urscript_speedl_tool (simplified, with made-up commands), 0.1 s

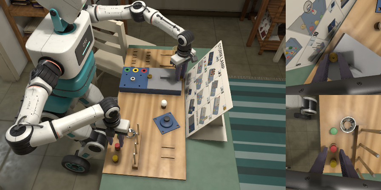R -134 978 545, 0 100 0, 97 0 -22, 37. L 185 977 940, -1 100 0, -81 -1 -58, 26. Base. Camera 1049, -1 77 64, 100 2 0

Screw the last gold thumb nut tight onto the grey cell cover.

right: speedl(in_tool([0.000, 0.000, 0.000, 0.00, 0.00, 0.00]), a=5)
right: rq_move(182)
left: speedl(in_tool([0.000, 0.000, 0.000, 0.00, -0.02, 2.05]), a=5)
left: rq_move(220)
set_base([0.000, 0.000, 0.00])
